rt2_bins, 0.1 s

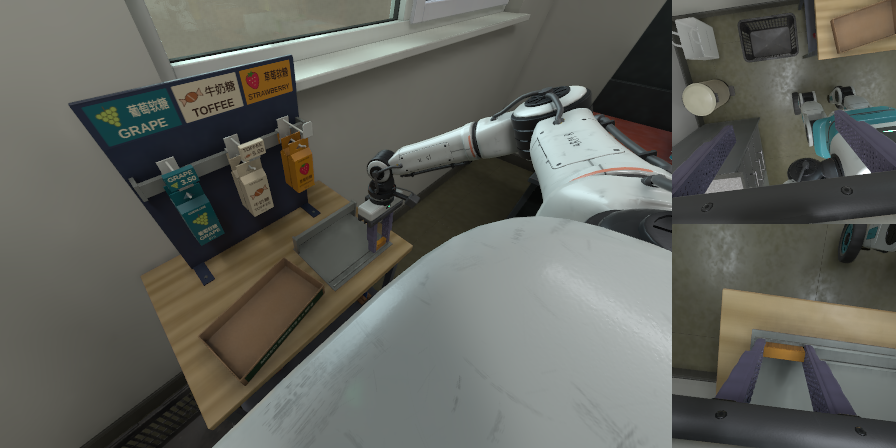R 388 -481 26, -11 0 -99, 3 100 0, 48. L 257 270 626, 0 0 -100, 0 -100 0, 128. Base. Head -44 47. Camera 128 -55 620, 50 -47 -73, -69 -72 0

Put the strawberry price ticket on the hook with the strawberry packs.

0 128 128 135 128 128 128 163 128 128 128 128 128 128 0 128 128 128 128 128
